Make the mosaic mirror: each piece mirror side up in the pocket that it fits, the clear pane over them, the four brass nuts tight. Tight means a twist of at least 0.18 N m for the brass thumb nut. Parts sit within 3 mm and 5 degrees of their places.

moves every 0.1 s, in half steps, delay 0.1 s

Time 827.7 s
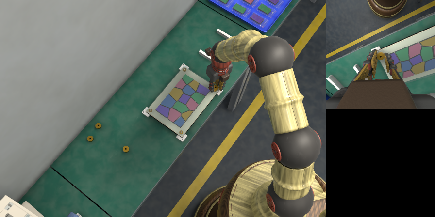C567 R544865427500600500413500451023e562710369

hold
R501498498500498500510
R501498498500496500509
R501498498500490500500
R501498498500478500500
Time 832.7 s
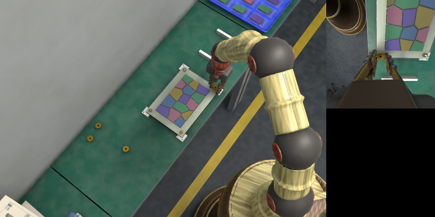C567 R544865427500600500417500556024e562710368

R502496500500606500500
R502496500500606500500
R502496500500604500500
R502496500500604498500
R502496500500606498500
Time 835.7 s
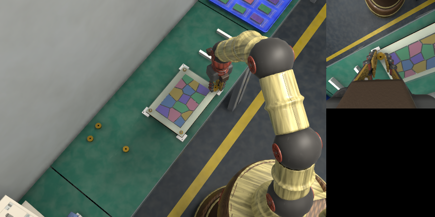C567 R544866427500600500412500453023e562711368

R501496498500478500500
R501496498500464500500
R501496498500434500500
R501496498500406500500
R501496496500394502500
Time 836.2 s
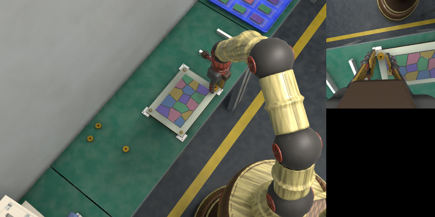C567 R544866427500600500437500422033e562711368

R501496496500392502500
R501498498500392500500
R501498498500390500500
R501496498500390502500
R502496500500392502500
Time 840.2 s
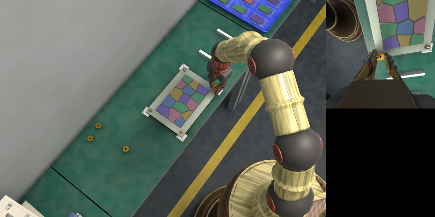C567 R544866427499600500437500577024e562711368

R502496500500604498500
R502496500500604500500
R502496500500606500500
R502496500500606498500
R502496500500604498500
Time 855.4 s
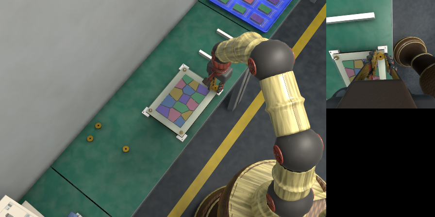C567 R544866427499600500570500429023e562712368

R501496498500570500500
R503496497502548500500
R504496499502528500500
R506496499500518498500
R504496499500514500500
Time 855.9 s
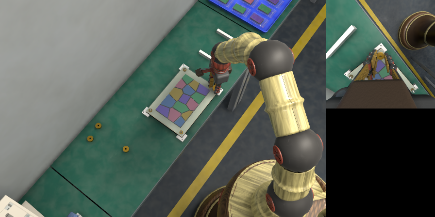C567 R544866426500600500525500403023e562712368

R503496497500512500500
R503496497502512500500
hold
hold
R503496497500502498514
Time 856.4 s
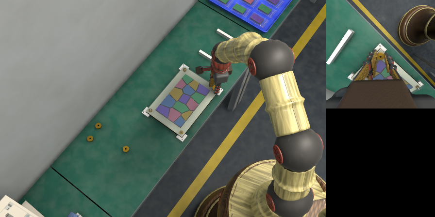C567 R544866427499600500515500401023e562712368

hold
Re496496509
hold
hold
R500496498
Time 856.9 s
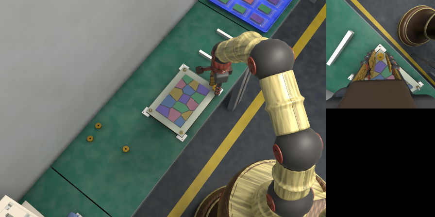C567 R545866426500600500514500401037e562711368

R500492498
R499478496
R489464490500494500500
R455466466500474500500
R419478439500454500500
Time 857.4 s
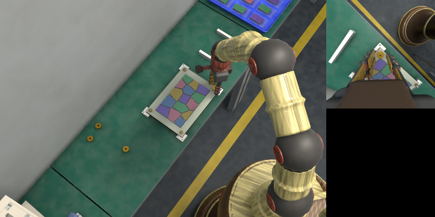C567 R543863426500600500516500401037e562709366

R397490424500442500500
R391494424500438502500
R390498422499436502500
R392498421499436502500
R392498421498436500500
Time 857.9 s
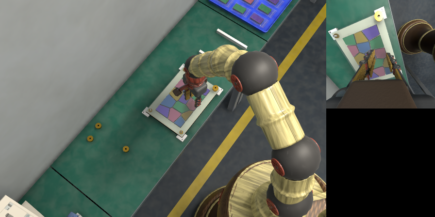C567 R517860408500600501562500422037e548705355

R390496420499436502500
R388496420499436502500
R390496422499436502500
R390498422499438502500
R390498422499438502500
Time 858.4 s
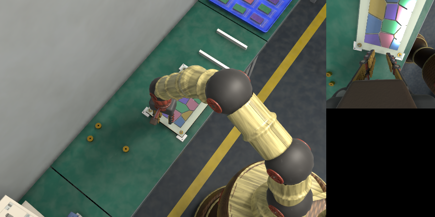C567 R487860387501600501595499470037e533706344

R388500422499436502500
R391502424499438502500
R405510432499446502500
R425514446499456502500
R450512465499468502500
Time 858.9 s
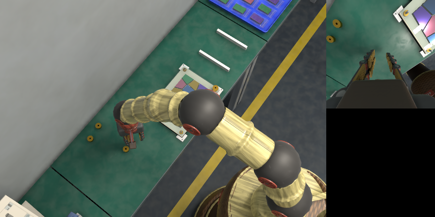C567 R460861368501600501598499521037e517711333

R470506478499480502500
R486500491
hold
hold
hold
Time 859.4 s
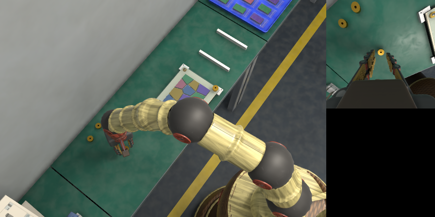C567 R450864361500600500591500541037e512714331

hold
hold
R502498501
R505498503
hold
hold
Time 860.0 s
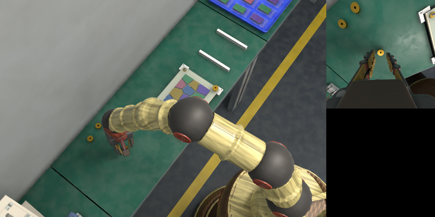C567 R450864361500600500591500541037e512714331

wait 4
R500508502
R500520502
R502530501
R502530500
R502522500
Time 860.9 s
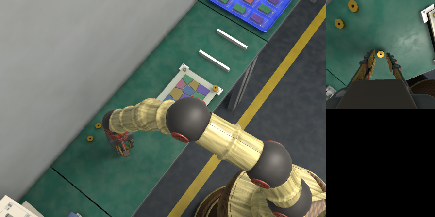C567 R450868362500600500591500541037e510717332

R502514500
hold
hold
hold
hold
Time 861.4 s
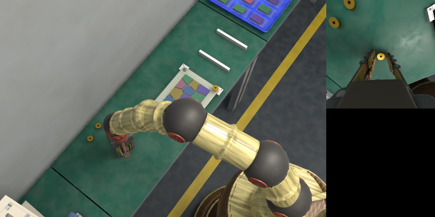C567 R450872362500600500591500541037e509720333

R502498501500500500484
hold
hold
R502496500
hold
hold
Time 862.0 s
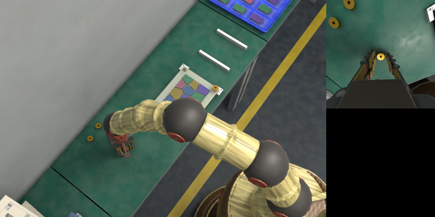C567 R450872362500600500591500541031e509720333

hold
hold
R502494500500500500496
R502478500
R505460505500496500500
R523444525500474500500
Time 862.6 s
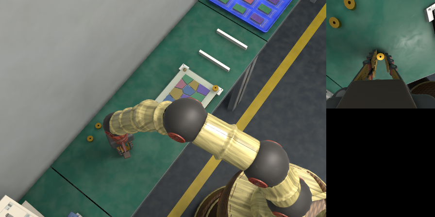C567 R450871362500600500591500541024e509719332

R541440552498450500500
R558458578498426500500
R571484596500410500500
R574498601500402500500
R575498603502400500500
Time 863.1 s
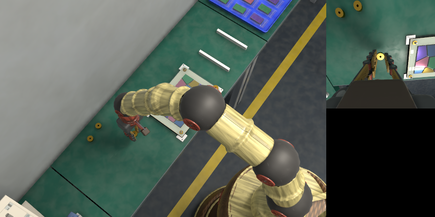C567 R462860377499600499559501581024e520712339

R576498601502398500500
R576496601502398500500
R576496601502400500500
R576498599502400500500
R574498599502400500500
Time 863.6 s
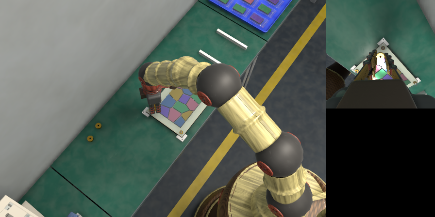C567 R482860405499600499470501595024e531713353

R574496599502400500500
R576498601502398501500
R576498603502398501500
R572500594502404500500
R561504580504418499500
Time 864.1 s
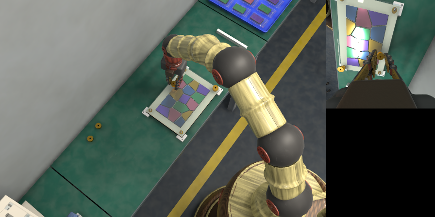C567 R502860432499600499405500532024e541718368

R545504559504438499500
R530504538502460500500
R515500519502478500500
R505498505
hold
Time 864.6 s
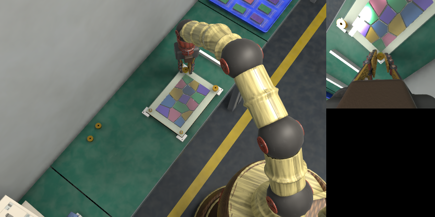C567 R513862447500600499401500483024e546723376

R501496496500500500500
hold
hold
hold
hold
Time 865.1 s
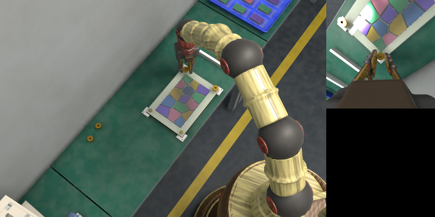C567 R513862448500600500402500481024e547723376

R499496494
hold
hold
hold
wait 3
R500496508
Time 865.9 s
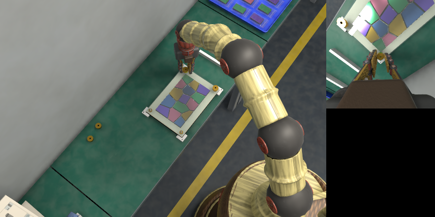C567 R513862447500600500402500481024e546723376

R498496517
R498498517
R499500513
R499500504
R500500500
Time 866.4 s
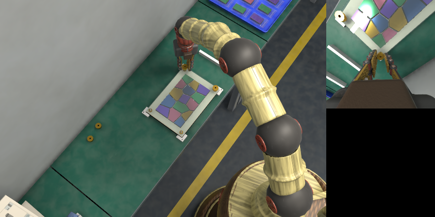C567 R512863451500600500402500481024e546725378

R501500498
R501500498
R501500498
R501500498
R501500498
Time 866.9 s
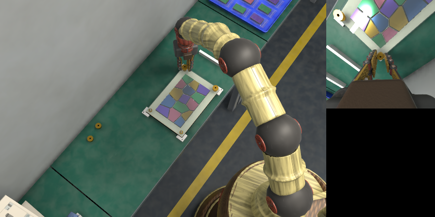C567 R512864451500600500402500481024e546726378

R501500498
hold
hold
hold
R501498498500512500500
R501500498500528500500
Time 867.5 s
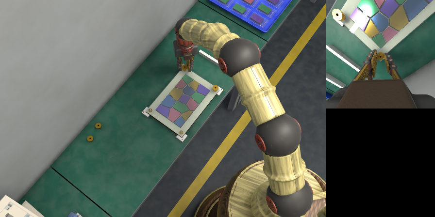C567 R512864451500600500402500481024e546726378

R501498498500560500500
R501498498500592500500
R501498498500606500500
R501498498500610498500
R501498498500610498500
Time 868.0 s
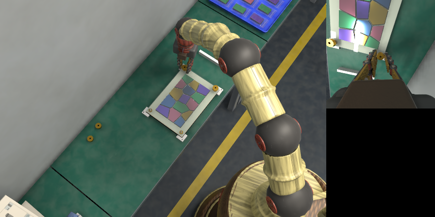C567 R512865451500600500410500543024e546727379

R501498498501610498500
R502498500502610500500
R502498500500610500500
R502498500500608500500
R502498500500608500500
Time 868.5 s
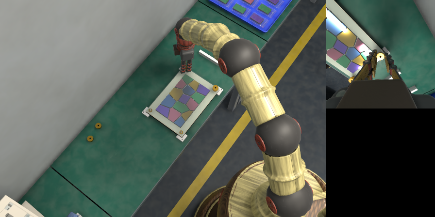C567 R512865452500600500490500599024e546727379

R502498500500610500500
R502498500500610500500
R504498499500610498500
R504498499500610498500
R504498499502610500500
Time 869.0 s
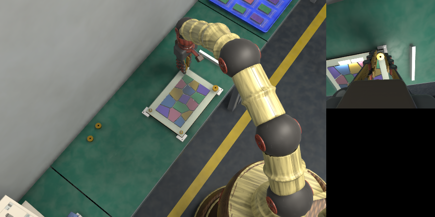C567 R512865452500600500579500561024e546727379

R504498499502610500500
R503498497501610498500
R503498497500610498500
R503498497500608498500
R503498497501608498500
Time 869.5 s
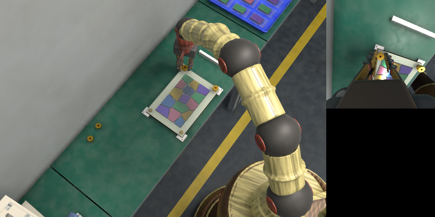C567 R512865451500600500596500473024e546727379

R503498497501610498500
R503498497500610500500
R503498497500610500500
R503498497500610498500
R503498495500610498500
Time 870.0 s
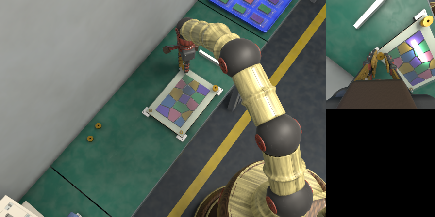C567 R512865451499600500518500402024e546727379

R501498496500610498500
R501498496500610498500
R501498496500602498500
R501498496500564498500
hold
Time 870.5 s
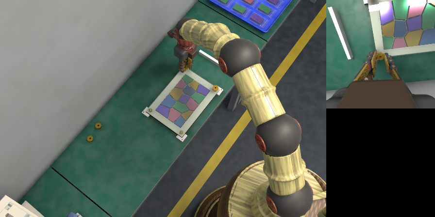C567 R512865451500600500426500432024e546727378

hold
R503498495500500500500
hold
R501496498
hold
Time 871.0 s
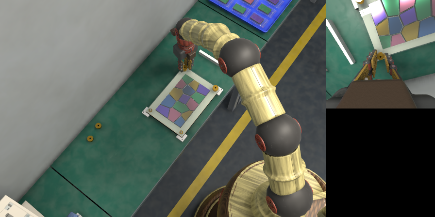C567 R512865451500600500419500441024e546727378

hold
hold
R501496498500500500500
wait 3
R501496498500500500510
R501496498500496500509
R501498498500490500500
R501498498500478500500
R501496498500464500500
R501494498500434500500
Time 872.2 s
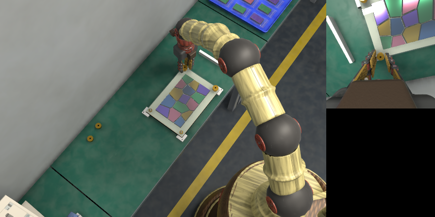C567 R512865451500600500425500434032e546727379

R501496498500406502500
R501496498500394502500
R501496498500392502500
R501496498500392500500
R501496498500392500500
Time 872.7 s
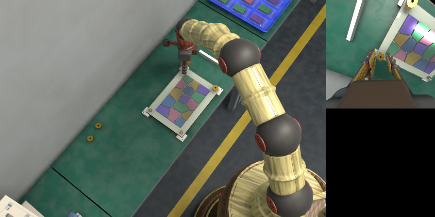C567 R512865451500600500487500401033e546727379

R501496498500390502500
R501496498500390502500
R503496497500392500500
R501496498500392500500
R502496500500392500500
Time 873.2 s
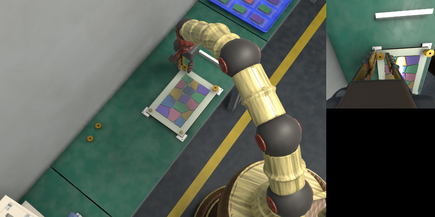C567 R513865451500600500584500445033e546727379

R502496500500392500500
R502496500500392502500
R500496498500392502500
R500496498500392500500
R500494498500392500500
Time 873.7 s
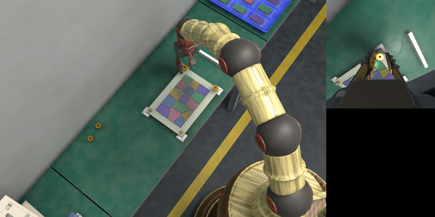C567 R513865452500600500591500542033e546727379

R501496498500392500500
R501496498500390502500
R500496498500390502500
R500496498500392500500
R500496498500392500500
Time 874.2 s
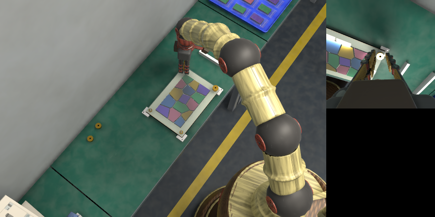C567 R512865452500600500512500599033e546727379

R499496496500392502500
R501496496500392502500
R501496496500392500500
R501496498500392500500
R500496498500392502500
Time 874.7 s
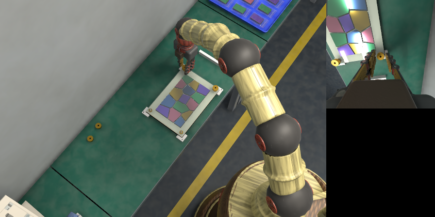C567 R512865451500600500422500563033e546727379

R501496496500390502500
R501496496500398502500
R501496498500436500500
R501496498
hold
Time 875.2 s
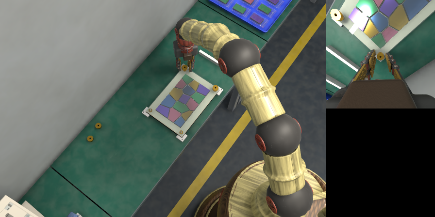C567 R512865451500600500402500480033e546727379

hold
R501496498500502502489
R501496498500504502500
R501496498502510500500
R501496498502520500500
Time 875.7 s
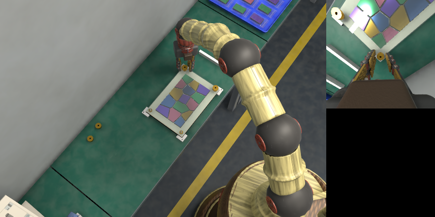C567 R512865451499600500402499480033e546727379

R500496498500540500500
R501496498500562500500
R502496500500584500496
R502496500500598500500
R502496500500604498500
